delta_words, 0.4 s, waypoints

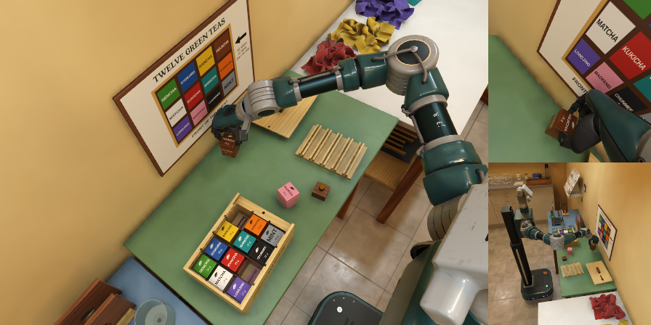R -116 781 567, -3 100 1, -94 -3 35, 25, tips 15 19 124, 15 73 125, 7 45 63, -10 43 55, -22 42 51. Base. Camera 887, -8 85 53, 100 9 0

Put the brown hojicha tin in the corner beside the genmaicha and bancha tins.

R right 17 up 53 near 124 ccw 43 close 15t501512498i501489498m500499501r500500500l500500500 B499499500
